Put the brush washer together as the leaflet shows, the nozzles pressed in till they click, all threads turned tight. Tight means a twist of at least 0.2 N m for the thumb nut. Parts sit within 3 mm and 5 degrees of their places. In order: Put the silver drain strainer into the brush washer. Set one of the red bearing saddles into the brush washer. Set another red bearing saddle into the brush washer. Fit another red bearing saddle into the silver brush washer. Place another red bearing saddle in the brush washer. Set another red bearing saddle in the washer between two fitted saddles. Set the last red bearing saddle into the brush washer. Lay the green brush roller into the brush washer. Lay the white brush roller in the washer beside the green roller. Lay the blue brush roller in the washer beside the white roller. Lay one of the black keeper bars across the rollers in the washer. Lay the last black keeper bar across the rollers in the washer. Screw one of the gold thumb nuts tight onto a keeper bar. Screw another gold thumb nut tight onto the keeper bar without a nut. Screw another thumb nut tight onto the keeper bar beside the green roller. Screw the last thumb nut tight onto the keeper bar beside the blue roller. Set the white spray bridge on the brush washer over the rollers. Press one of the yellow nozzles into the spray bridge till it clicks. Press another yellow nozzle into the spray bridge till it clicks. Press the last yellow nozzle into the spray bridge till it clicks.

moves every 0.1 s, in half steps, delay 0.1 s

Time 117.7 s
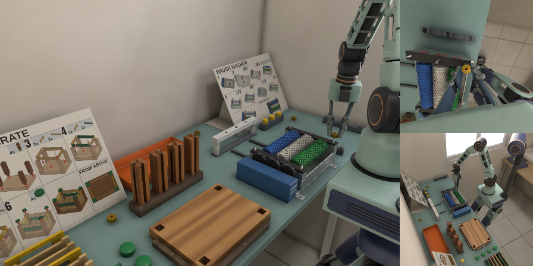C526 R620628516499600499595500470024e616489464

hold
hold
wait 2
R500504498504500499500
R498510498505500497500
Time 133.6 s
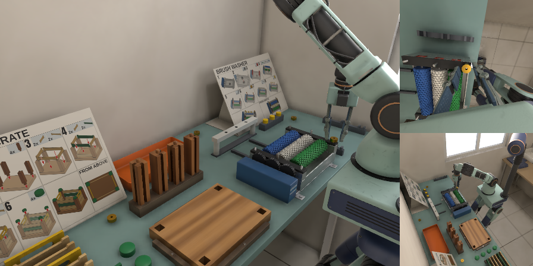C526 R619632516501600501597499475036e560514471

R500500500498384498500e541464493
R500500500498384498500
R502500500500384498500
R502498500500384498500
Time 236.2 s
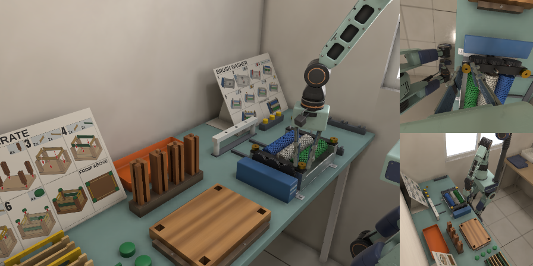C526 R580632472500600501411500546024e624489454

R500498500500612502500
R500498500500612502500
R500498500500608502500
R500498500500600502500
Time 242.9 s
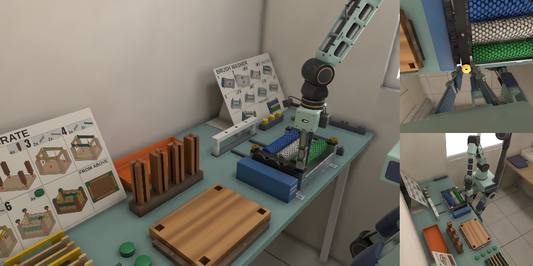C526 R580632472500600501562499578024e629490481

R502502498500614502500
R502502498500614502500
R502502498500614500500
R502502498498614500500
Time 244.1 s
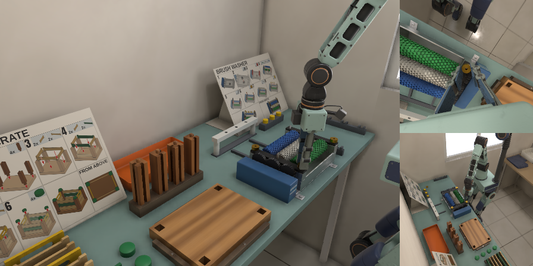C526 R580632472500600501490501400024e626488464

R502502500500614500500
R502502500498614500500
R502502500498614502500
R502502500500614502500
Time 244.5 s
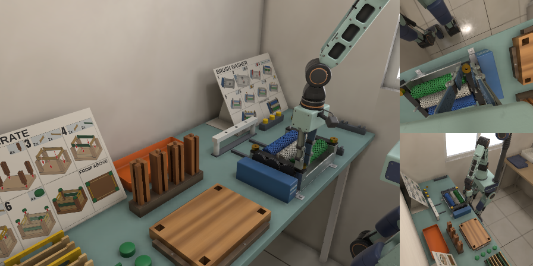C526 R580632472500600501418501442024e625488459

R502502500500612502500
R502500500500612502500
R502500500500614502500
R502500500500612502500
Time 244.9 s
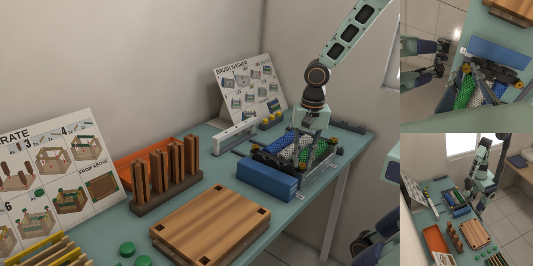C526 R580632472500600501401500514024e624489454

R500500500500614502500e492506465
R500500500500612502500
R500500500500612502500
R500500500500610502500
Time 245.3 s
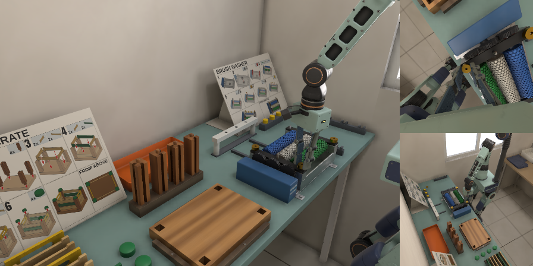C526 R580632472500600500456500590024e623490447

R500500500502600502500
R500500500502584502500
R500500500500550500500
hold
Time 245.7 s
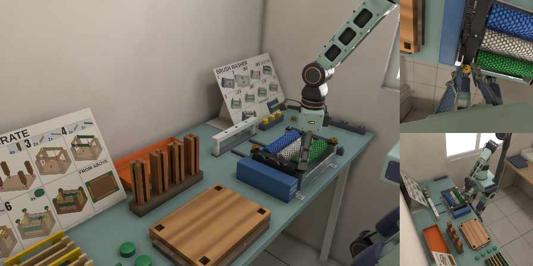C526 R580632471500600500522500597024e622492440

R500500500500502500500
hold
R500500500500500500512
hold
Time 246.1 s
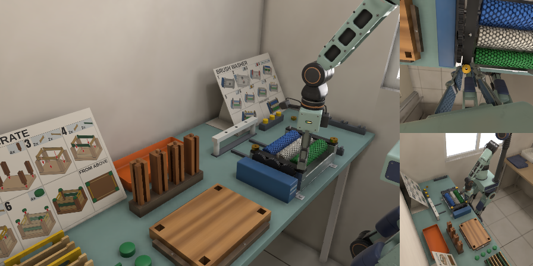C526 R580632471500600500537500593024e621492440

hold
hold
R500500500500492500500
R500498500500458500500
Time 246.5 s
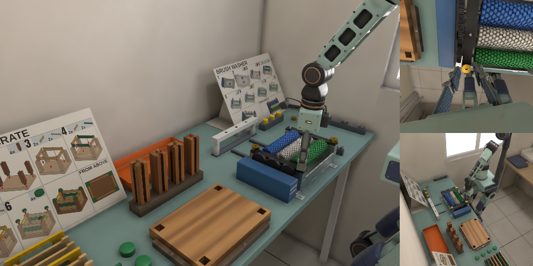C526 R580632471500600500537500593036e621492440

R500496500500420500500
R500498500500398498500
R502500500502388498500
R500500500500384500500
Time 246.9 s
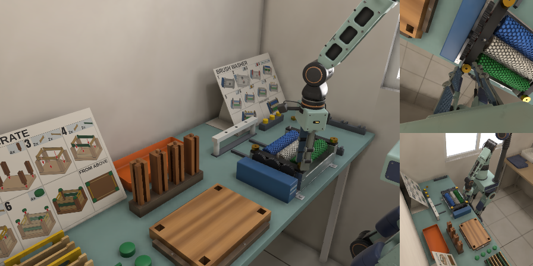C526 R580632471500600500495500600036e623490444

R500500500500384500500
R500500500500386498500
R500500498500386498500
R500500500500386498500
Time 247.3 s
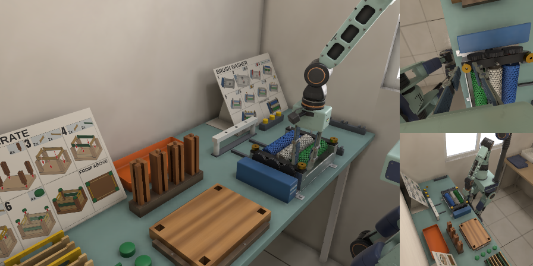C526 R580632471500600501414500551036e624489451

R500500502500386500500
R500500500500384500500
R502500500500384498500
R500500500500386498500
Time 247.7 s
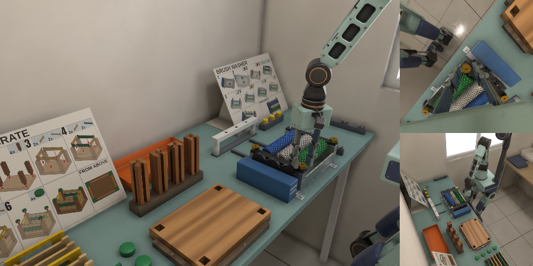C526 R580632472499600501406500465036e625488457

R500500500500384498500
R500500500500384498500
R500500500500386500500
R500500500500386500500
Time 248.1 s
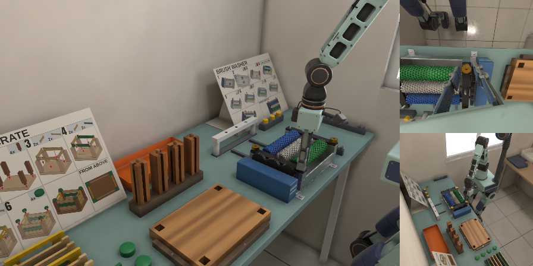C526 R580632472500600501467501406036e626488463

R500500500500384498500e502500516
R500500500500384498500
R500500498500384500500
R500500500500384500500
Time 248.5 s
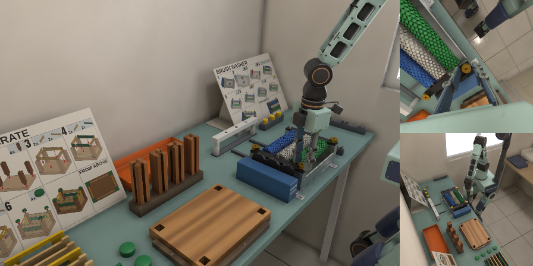C526 R580632472500600501552500415036e627488467

R500500500500384500500
R500502500500384500500
R502502500500386498500
R500500500500386498500
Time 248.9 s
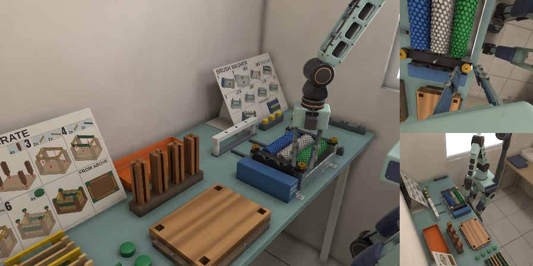C526 R580632472500600501597501476036e628488473

R498500502500384500500
R500502502500384500500
R500504500500390500500
R500502500500418500500
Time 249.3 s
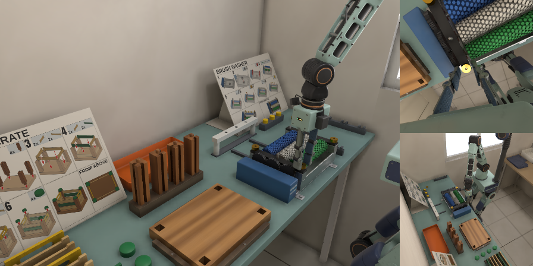C526 R580632472500600501573499569036e628490480

R500500500500448500478
R500500498500476500500
R500500500500494500500
hold
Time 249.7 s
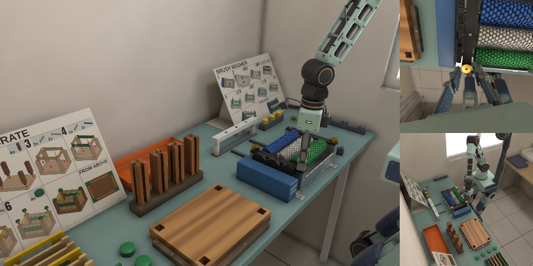C526 R580632472500600501536499593029e629491484

hold
hold
hold
hold
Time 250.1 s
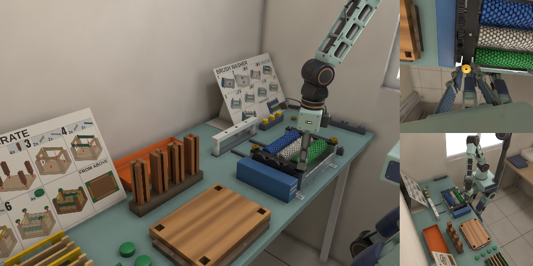C526 R580632472500600501536499593024e629491484

R500500500500540500500
R500500500500582500500
R500500500500602500500
R500500500500610502500
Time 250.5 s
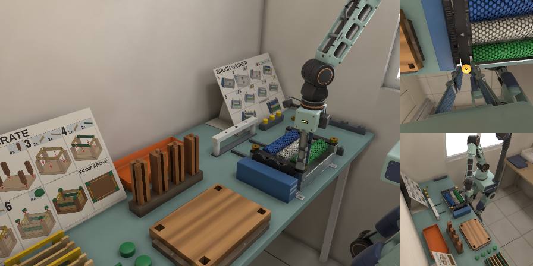C526 R580632472500600501555499584024e628490481

R500500500500612502500
R500500500500614502500
R502500500500612500500
R502500500500612502500
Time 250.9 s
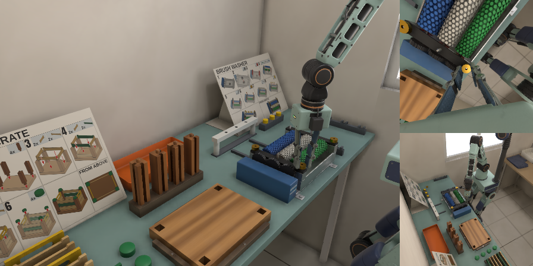C526 R580632472500600501600500504024e627489475

R502500500500612502500
R502500500500612502500
R502500500500612500500e497498468
R502500500500612500500
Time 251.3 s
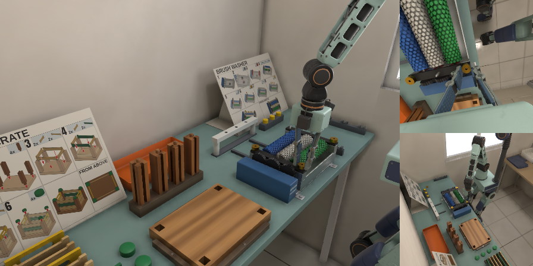C526 R580632472500600501569500427024e627488469

R502500500500614500500
R502500500500614502500
R502500500500612502500
R502500498500612500500
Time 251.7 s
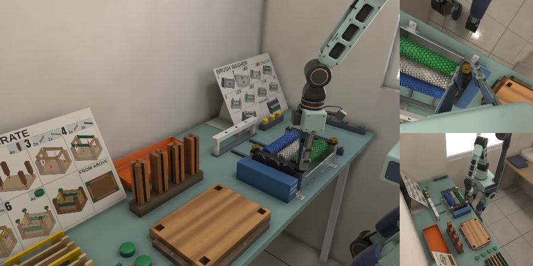C526 R580633472500600500490500401024e626488463

R502500498500612500500
R502500498500612500500
R502500498500612500500
R502500498500612502500
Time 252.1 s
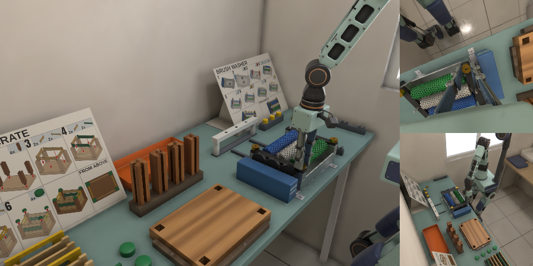C526 R580633472500600501418500443024e625489458

R502500498500612502500
R502500498500612502500
R502500498500612502500
R502500498500612502500
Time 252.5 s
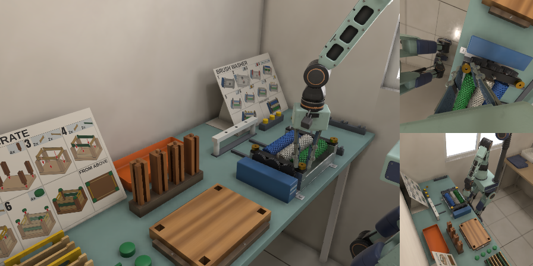C526 R580633472500600501401500515024e624489452

R500500498500612502500
R500498498500610502500
R500498498500600502500
R500498498500586502500
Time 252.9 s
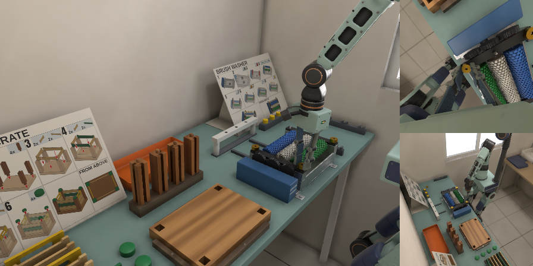C526 R580633472501600500455500589024e622490446

R500498498500552502500
hold
R502498500500506500500
hold
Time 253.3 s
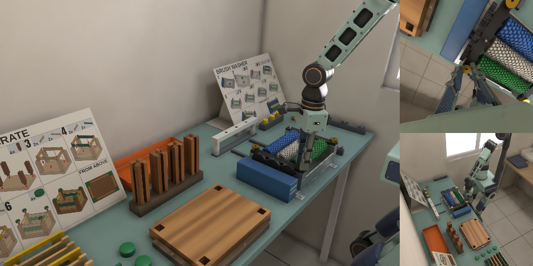C526 R580633471499600501492499600024e622491443

R502498500500504500511
hold
hold
hold
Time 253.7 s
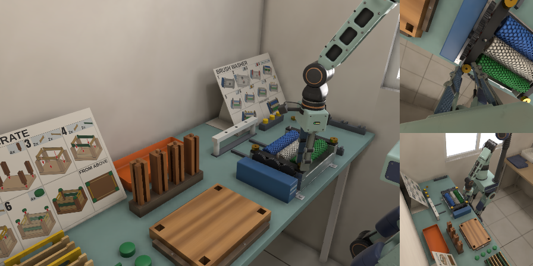C526 R580632471499600500494499600036e622491443

hold
hold
Re494506483
Re490512465
Re488516457
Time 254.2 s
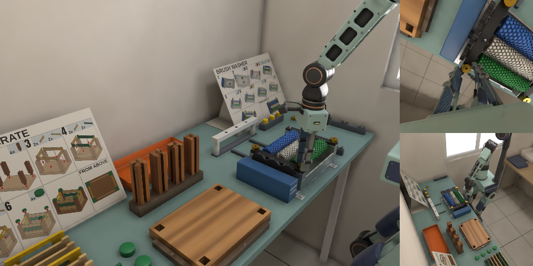C526 R580632472499600500494500600036e622491442

Re490518453
Re489522449
Re488526447
Re490528447
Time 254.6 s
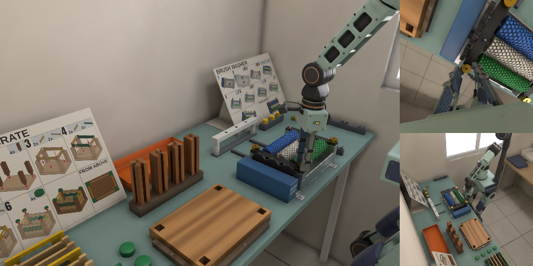C526 R580632471499600500494500600036e620495431

R500490500
R500474500
R501454506
R503438516502498498508
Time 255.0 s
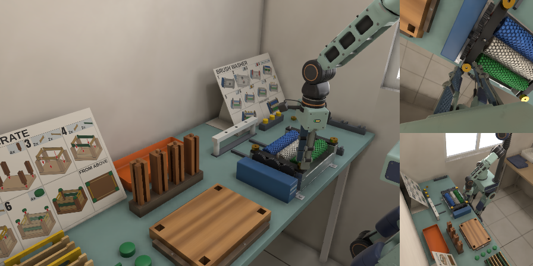C526 R580631471499600500494500600036e621497425

R509444547502484498500
R518462588500464498500e502478555
R524484616500456498500e480486574
R525500621500454500500e467494581
